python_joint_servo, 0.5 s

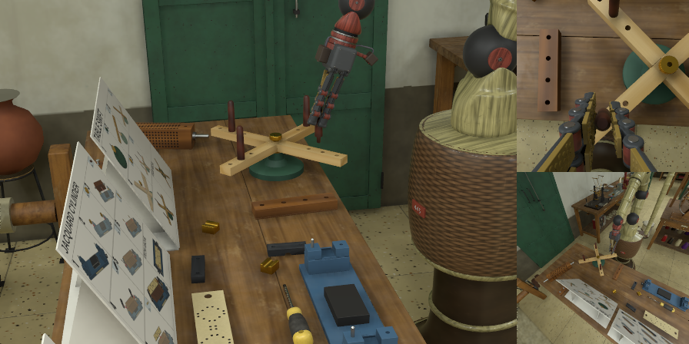R joints 15 -20 34 125 12 22 -20, 433 -88 956, 34 -2 -94, -9 -100 -2, 16. Torso joints 155. Base. Camera 1078 1466 1536, -28 -88 -39, -95 32 -3
arm.servo_j([0.267, -0.351, 0.596, 2.184, 0.203, 0.381, -0.349])
arm.gripper.move(0.016)
torso.move(0.155)
base.move(0.000, 0.000, 0.000)

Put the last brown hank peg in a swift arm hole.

arm.servo_j([0.296, -0.357, 0.625, 2.204, 0.227, 0.346, -0.403])
arm.gripper.move(0.007)
